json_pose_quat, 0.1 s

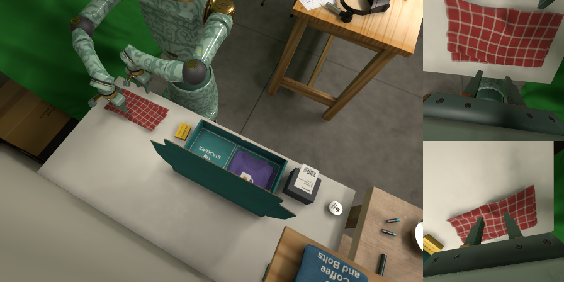R 559 -37 876, -4 -1 -100, -14 -99 1, 43. L 420 -3 880, 2 0 -100, -12 -99 0, 48. Base. Camera 895 596 1864, -36 -16 -92, -46 89 2
{"right": {"position": [0.559, -0.037, 0.876], "rotation": [0.005, 0.997, -0.071, -0.019], "gripper": 0.043}, "left": {"position": [0.420, -0.003, 0.880], "rotation": [0.000, -0.998, 0.062, -0.012], "gripper": 0.048}, "base": [0.000, 0.000, 0.000]}

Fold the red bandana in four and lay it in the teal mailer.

{"right": {"position": [0.558, -0.025, 0.874], "rotation": [0.006, 1.000, -0.023, -0.019]}, "left": {"position": [0.418, -0.015, 0.877], "rotation": [0.000, -1.000, 0.014, -0.016]}}
